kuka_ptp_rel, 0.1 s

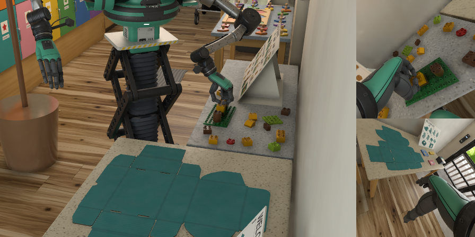R joints 16 138 -53 129 -24 5 141, 328 -461 241, 0 0 -100, 100 0 0, 96, tips 15 -12 123, 21 106 124, 4 106 125, -13 107 122, -28 104 102. L joints 49 47 -84 117 18 -98 120, 390 178 50, 1 -1 -100, -69 -73 0, 0, tips 17 -37 105, 19 -56 107, 6 -43 75, -10 -40 66, -21 -39 59. Torso joints 312. Base. Camera 1891 -763 843, -81 40 -44, 44 90 2

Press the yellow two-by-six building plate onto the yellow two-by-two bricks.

R: PTP_REL {A1 -0.25, A2 0.02, A3 0.23, A4 -0.07, A5 0.06, A6 -0.03, A7 0.10}
L: PTP_REL {A1 -0.28, A2 -0.27, A3 -0.14, A4 -0.55, A5 -0.29, A6 0.35, A7 0.11}
